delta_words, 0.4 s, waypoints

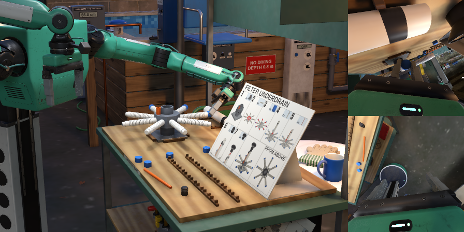R -303 343 1375, 0 100 0, -48 0 -88, 110. L 151 604 2101, -58 55 -60, 33 -51 -79, 26. Base. Camera 698, 0 28 96, 100 1 0

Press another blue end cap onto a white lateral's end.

R left 4 near 2 tipaway 0 L right 1 near 1 cw 1 tipleft 1 close 26 B499499500
